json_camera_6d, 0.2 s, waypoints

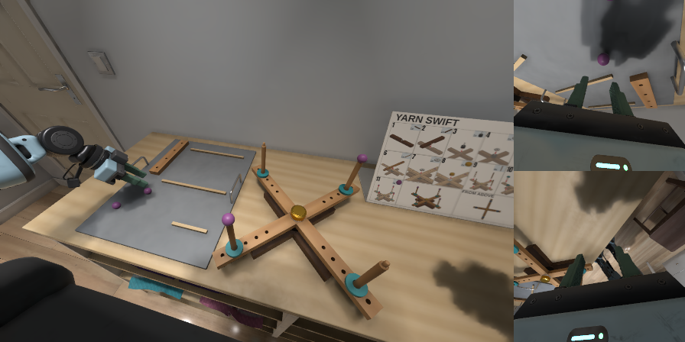R 448 128 244, -21 79 58, 48 60 -64, 56. L -382 26 574, 43 46 78, -50 -59 63, 40. Base. Head 14 43. Camera 490, 0 -73 -68
{"right": {"position": [0.448, 0.128, 0.244], "rotation": [0.849, -0.146, 0.507, 0.484, 0.597, -0.640], "gripper": 0.056}, "left": {"position": [-0.382, 0.026, 0.574], "rotation": [-0.748, 0.663, 0.026, -0.503, -0.592, 0.629], "gripper": 0.040}, "base": [0.000, 0.000, 0.000], "head": [0.240, 0.748]}

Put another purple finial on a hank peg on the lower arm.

{"right": {"position": [0.448, 0.127, 0.244], "rotation": [0.846, -0.148, 0.512, 0.490, 0.595, -0.638], "gripper": 0.056}, "left": {"position": [-0.385, 0.043, 0.587], "rotation": [-0.749, 0.662, 0.028, -0.501, -0.593, 0.630], "gripper": 0.040}, "base": [0.000, 0.000, 0.000], "head": [0.237, 0.746]}
